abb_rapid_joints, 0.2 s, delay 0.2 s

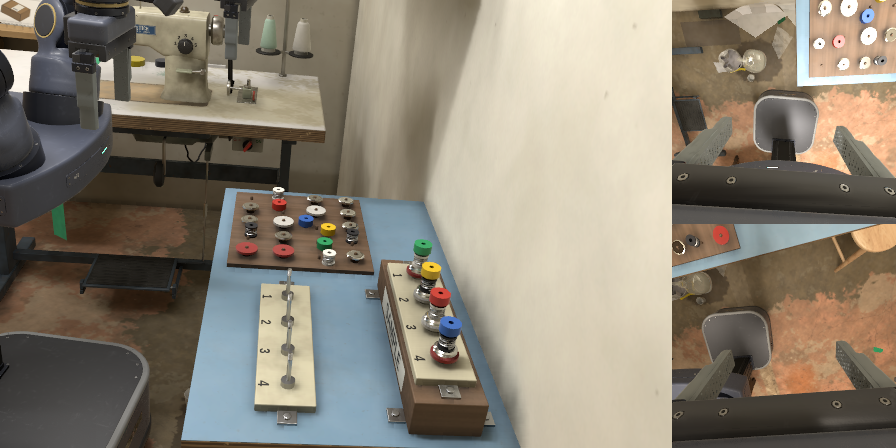R joints 13 -2 -1 96 -20 81 -11, 351 -374 1131, 0 0 -100, 0 -100 0, 110. L joints -31 27 1 82 -18 82 36, 441 49 1125, 0 0 -100, 0 -100 0, 110. Torso joints 531. Base. Camera 687 -1252 1451, -2 89 -46, 99 7 11
T_ROB_R: MoveAbsJ [12.8,-1.7,-0.8,96.1,-19.7,81.3,-11.4], vmax, fine, tool0;
T_ROB_R: g_MoveTo 110.0;
T_ROB_L: MoveAbsJ [-31.0,27.4,1.0,82.0,-17.6,82.0,36.2], vmax, fine, tool0;
T_ROB_L: g_MoveTo 110.0;
Set_torso [530.8];
Set_base [0.0,0.0,0.0];

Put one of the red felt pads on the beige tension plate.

T_ROB_R: MoveAbsJ [12.7,-2.0,-0.7,96.3,-19.8,81.4,-11.1], vmax, fine, tool0;
T_ROB_L: MoveAbsJ [-31.0,26.9,1.0,82.6,-17.6,81.8,36.2], vmax, fine, tool0;
Set_base [52.8,-62.0,8.3];
